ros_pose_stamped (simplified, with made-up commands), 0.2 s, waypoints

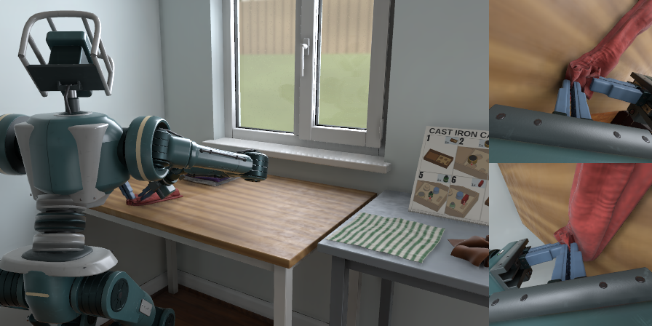R 367 -37 789, 15 77 -62, -11 -61 -79, 3. L 365 12 782, -10 -50 -86, -16 -84 51, 5. Base. Camera -1077 -688 1291, 95 18 -24, 18 -98 -1
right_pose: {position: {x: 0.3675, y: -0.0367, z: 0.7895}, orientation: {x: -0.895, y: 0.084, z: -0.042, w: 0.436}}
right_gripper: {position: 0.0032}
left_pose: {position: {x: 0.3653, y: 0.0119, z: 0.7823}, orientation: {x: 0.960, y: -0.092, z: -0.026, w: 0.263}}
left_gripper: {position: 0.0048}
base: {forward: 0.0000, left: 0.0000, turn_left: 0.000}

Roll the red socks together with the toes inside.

right_pose: {position: {x: 0.3669, y: -0.0386, z: 0.7922}, orientation: {x: -0.892, y: 0.083, z: -0.042, w: 0.442}}
right_gripper: {position: 0.0152}
left_pose: {position: {x: 0.3654, y: 0.0126, z: 0.7824}, orientation: {x: 0.961, y: -0.096, z: -0.024, w: 0.259}}
left_gripper: {position: 0.0000}
base: {forward: 0.0001, left: -0.0001, turn_left: 0.000}
